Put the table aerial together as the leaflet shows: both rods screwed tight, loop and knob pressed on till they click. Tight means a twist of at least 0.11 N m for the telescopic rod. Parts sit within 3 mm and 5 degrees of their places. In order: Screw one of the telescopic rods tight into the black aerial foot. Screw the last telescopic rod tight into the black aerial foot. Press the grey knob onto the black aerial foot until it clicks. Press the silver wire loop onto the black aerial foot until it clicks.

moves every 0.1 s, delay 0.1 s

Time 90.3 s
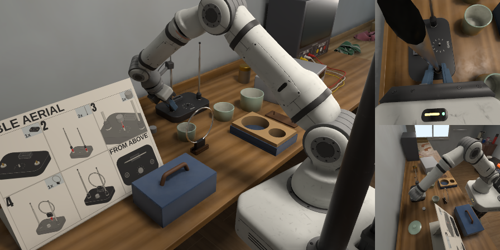C532 R490656531542582538567500426020e524552462

hold
hold
R500500500500501500515
R500500500500501500512
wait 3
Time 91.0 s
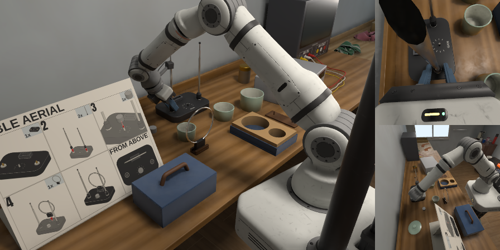C532 R490656531543582538567500426032e524553462

hold
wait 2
R495486495501500500523
R490473490500500501500
R486463486498499503500
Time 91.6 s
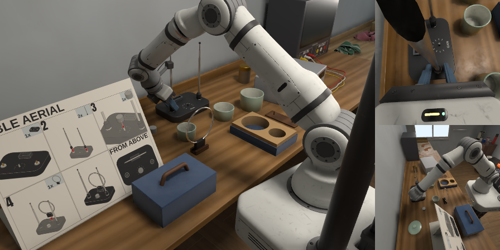C532 R489653530542582538567500426033e525550460

R485464484495498506500
R483481477490497510500
R482502469486496514500
R480517465483495517500
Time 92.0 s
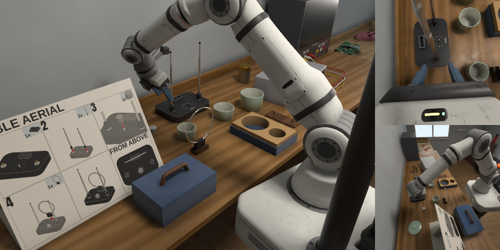C532 R482642521532590531569500428055e529543455

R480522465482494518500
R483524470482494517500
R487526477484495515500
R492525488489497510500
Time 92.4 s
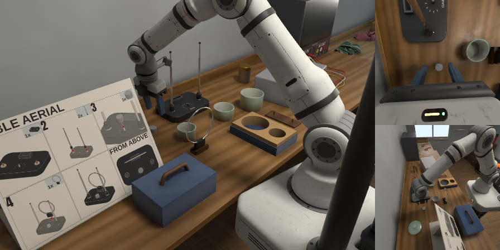C532 R474651508507599508575500434055e532541456

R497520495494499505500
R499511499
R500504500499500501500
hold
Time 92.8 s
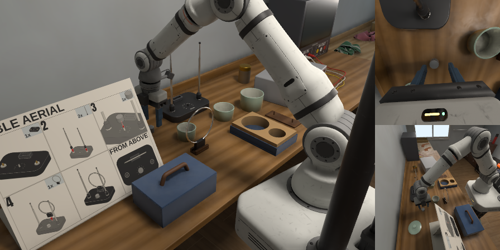C532 R473658505500600500576500435055e531544458

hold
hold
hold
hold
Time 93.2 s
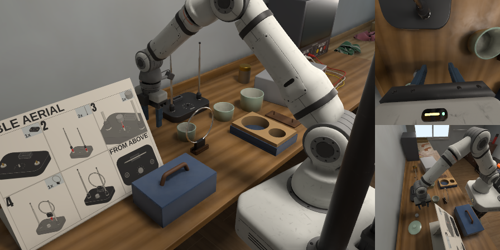C532 R473658505500600500576500435055e531544458

R486501503
R472502506
R468503506
R475502505
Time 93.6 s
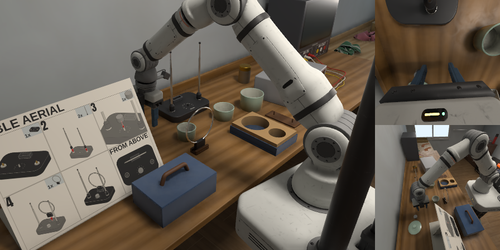C532 R465659507500600500576500435055e526549460

R487501503
hold
hold
hold
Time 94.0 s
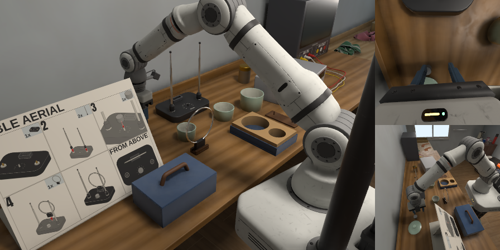C532 R460660508500600500576500435055e524552460

R500499500
hold
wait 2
R489500502
R478500504
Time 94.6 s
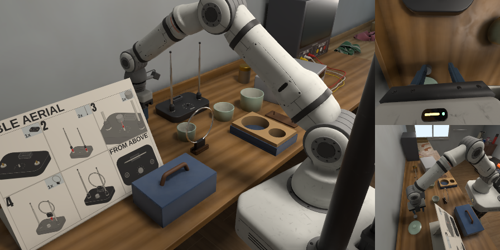C532 R459659509499600500576500435055e523553460

R476501505
R481500504
R490499502
hold
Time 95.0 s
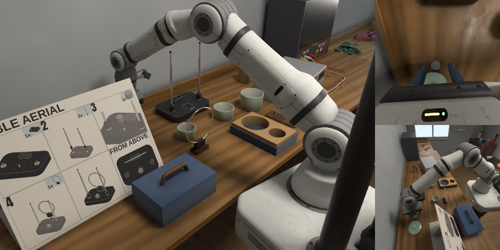C532 R451659510500600500576500435055e518559461

hold
hold
hold
R501508500
R501516500500500499500
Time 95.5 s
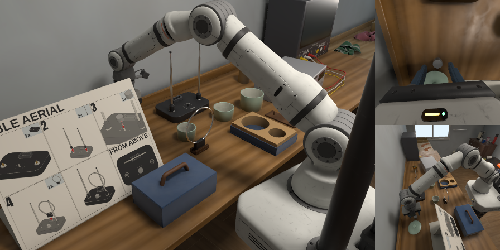C532 R451660510500600500576500435055e518559462

R501518500
R500514500
R500507500
hold
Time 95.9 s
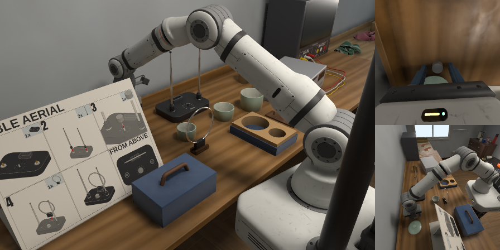C532 R451666510501600500576500435055e517562463

hold
hold
R501500499500500500460
R500500500500500500460
R500499500500500500460
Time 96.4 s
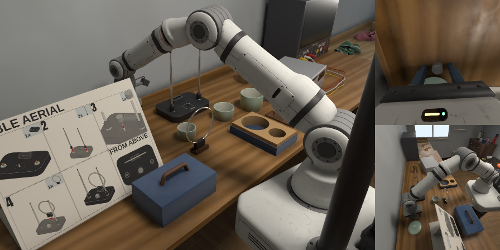C532 R451667510501600500576500435053e517562463

R500499500500500500460
R500500500500500500460
R500500500500500500465
hold
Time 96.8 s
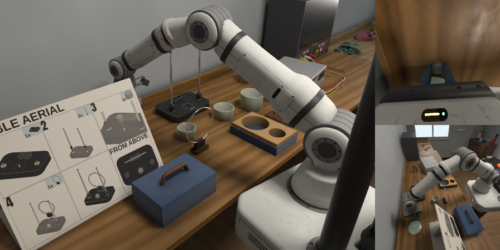C532 R451666510501600500576500435027e517562463

hold
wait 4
R501486500500499500500
R501470500500498500500
R501451500500497501500
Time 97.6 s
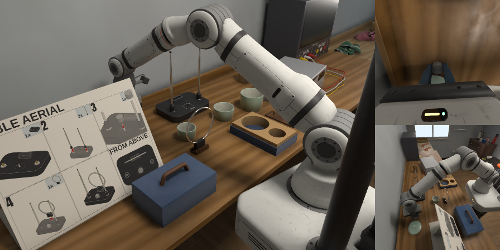C532 R451661510500600500577500436027e518559462

R502442501500496500500
R504436504500495500500
R506436506500494500500
R508437509500494500500
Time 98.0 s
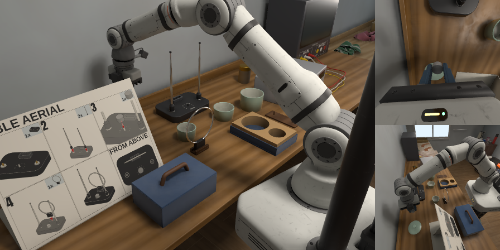C532 R453631512500600500582501443027e525549458

R511438513500495499500
R516442520500495499500
R523449527500494500500
R531459534500494500500
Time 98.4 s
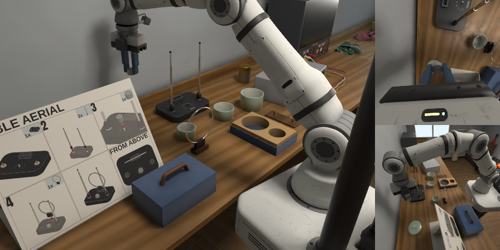C532 R459610520500600500586500449027e530545460

R538468538500495500500
R544473536500495500500
R550473530500495500500
R553474521500495499500
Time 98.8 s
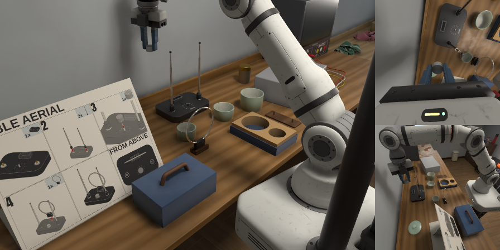C532 R477597535499600500590501456027e540542465

R553480514500495499500
R546501508500495499500
R538522505500495500500
R528543504500495500500
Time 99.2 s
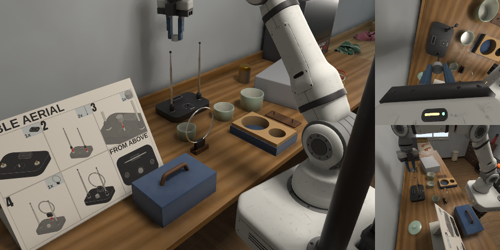C532 R497597539499600500593500463027e551534463

R520556503500495500500
R513563502501495499500
R508563501501495500500
R505564501500494500500
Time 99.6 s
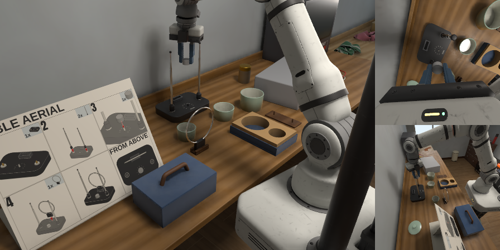C532 R503622540500600500595500470027e552535466

R504563501500494500500
R502559501500495500500
R501551500501496500500
R500538500501497500500
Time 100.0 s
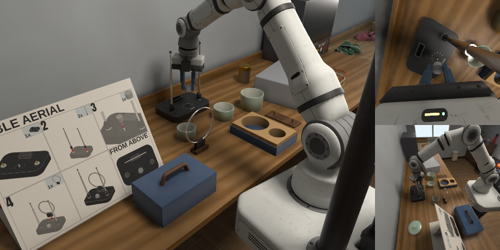C532 R504647541500600500597500477027e548542472

R500525500
R500512500
hold
hold
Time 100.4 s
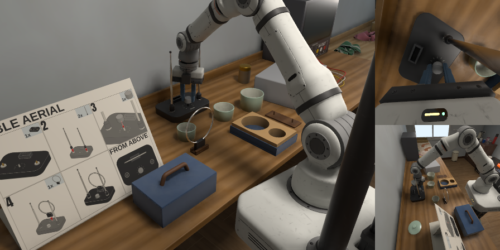C532 R504654541500600501598500478027e547545474

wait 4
R500500499
R499501498
R499502498
R500502499
R501502500
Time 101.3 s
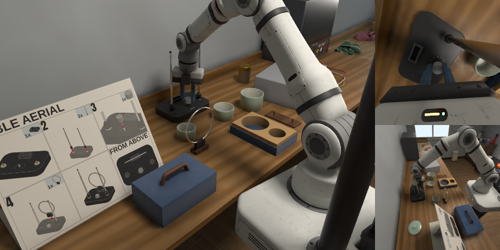C532 R504655540500600501598500478027e547545474

R500502500
R500503500
R500503500
R500503500
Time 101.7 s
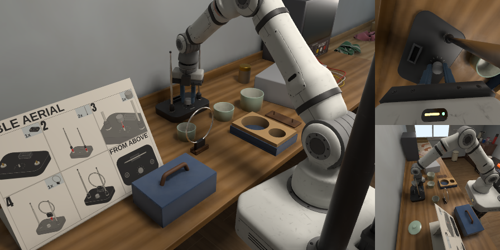C532 R504656540500600501598500478027e546545475

R500503500
hold
hold
hold
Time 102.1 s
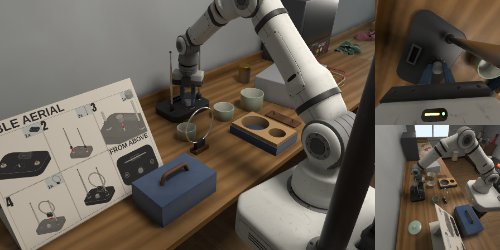C532 R504657540500600500598500478027e546546475

R500502500
R500504500
R500505500
R500505500
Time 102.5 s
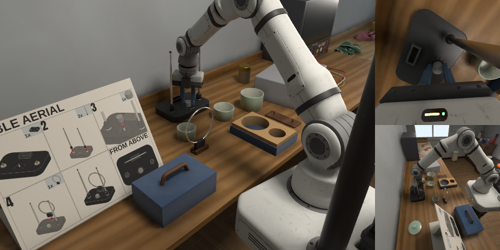C532 R504659540500600500598500478027e546546476

R500504499
R500505499
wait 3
R500503499
R500501499
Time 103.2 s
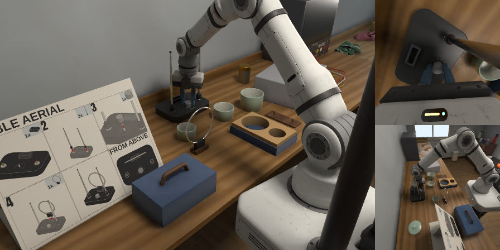C532 R504659540500600501598500478027e546547476

R500499499
hold
hold
hold
hold
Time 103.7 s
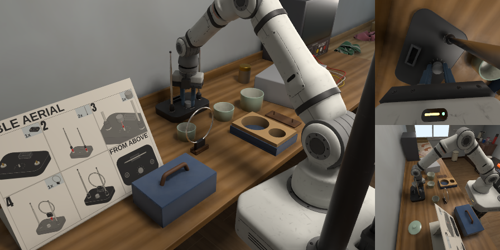C532 R504659540500600501598500478027e546547476

hold
R500501499
hold
hold
R500501499500500501517
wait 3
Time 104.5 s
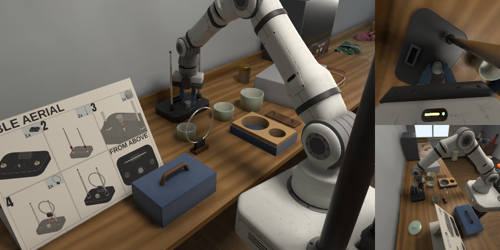C532 R504659540500600501598500478039e546547476

hold
hold
R501492500
R502479499500501500500
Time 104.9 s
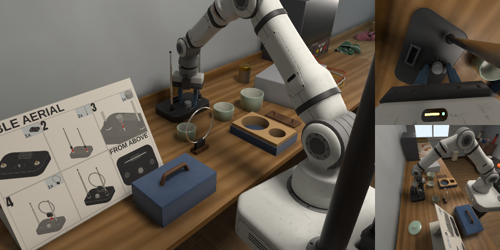C532 R504658540500600501598501478044e546546475

R511469491500504500500
R526467478499508500500
R538469467499511500500
R544472461500513500500
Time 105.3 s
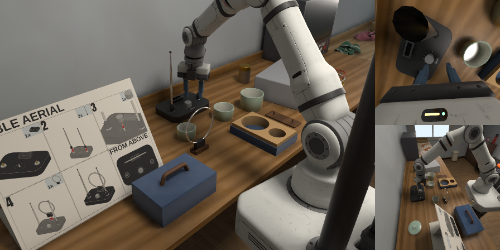C532 R514645532499600500595501468044e555534466

R542473456500513500500
R536473451499513499500
R523473446499513499500
R507473443499513500500
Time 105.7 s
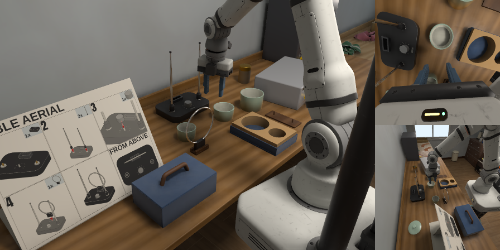C532 R529632509499600501586501449044e567520446

R491473442499513500500
R478475443499513499500
R471479447499512499500
R469485451499511500500
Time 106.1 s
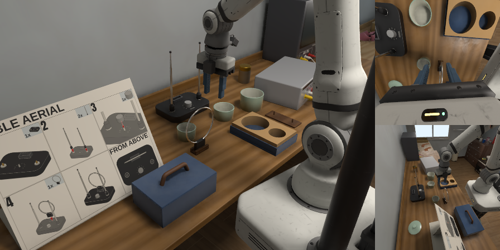C532 R521623488500600501576500435044e574515429

R475494461499509501500
R485505476499506501500
R492509489499504500500
hold
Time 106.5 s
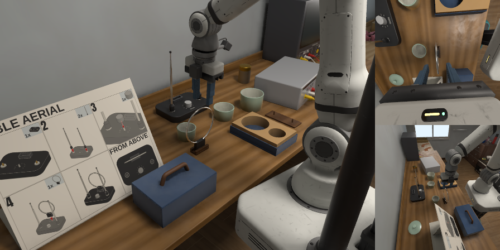C532 R514623477500600500569500428044e573514425

hold
R500500500
hold
hold
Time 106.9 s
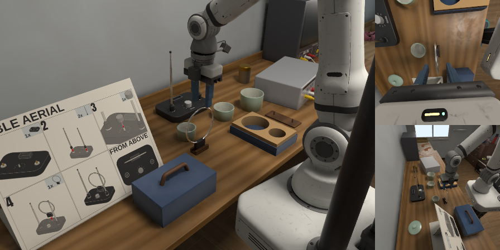C532 R514624477500600500569500428044e573514425

hold
R499509500
R497518501
R497520501
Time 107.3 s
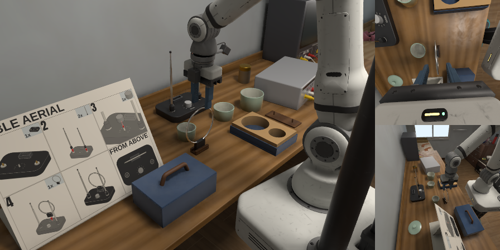C532 R513628477500600500569500428044e571515427

R499516501
R501509500
hold
hold
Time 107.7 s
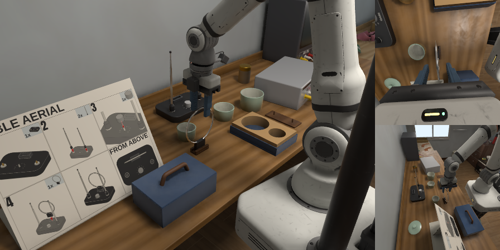C532 R513632477500600500569500428044e569516429

hold
R500500500500500500460
R500500500500500500460
R500500500500500500460
R500499500500500500460
hold
